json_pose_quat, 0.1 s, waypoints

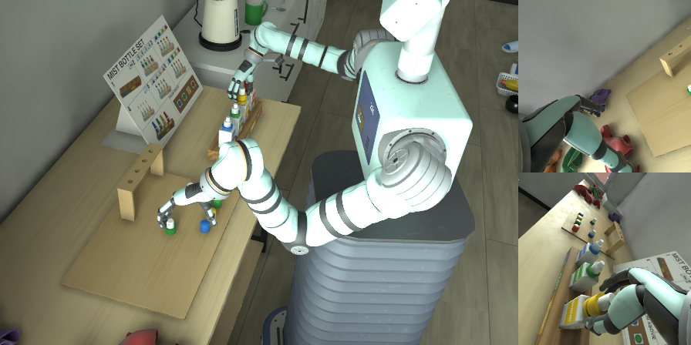R 340 -515 931, 0 -1 -100, 74 67 0, 45, tips 13 11 104, 20 68 106, 6 68 105. L 454 213 1104, 0 0 -100, -100 0 0, 81, tips 13 10 103, 18 -89 104, 3 -89 105. Base. Camera 391 990 1926, -7 -75 -66, -100 2 7
{"right": {"position": [0.340, -0.515, 0.931], "rotation": [0.001, 0.407, 0.913, -0.002], "gripper": 0.045, "thumb": [0.013, 0.011, 0.104], "index": [0.020, 0.068, 0.106], "middle": [0.006, 0.068, 0.105]}, "left": {"position": [0.454, 0.213, 1.104], "rotation": [0.000, 0.707, -0.707, -0.002], "gripper": 0.081, "thumb": [0.013, 0.010, 0.103], "index": [0.018, -0.089, 0.104], "middle": [0.003, -0.089, 0.105]}, "base": [0.000, 0.000, 0.000]}

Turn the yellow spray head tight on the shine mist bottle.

{"right": {"position": [0.341, -0.515, 0.933], "rotation": [-0.003, 0.191, 0.982, 0.001], "thumb": [0.012, 0.010, 0.104], "index": [0.020, 0.069, 0.106], "middle": [0.005, 0.067, 0.105]}, "left": {"position": [0.454, 0.214, 1.104], "rotation": [0.000, 0.707, -0.707, -0.001]}, "base": [0.000, -0.001, 0.000]}
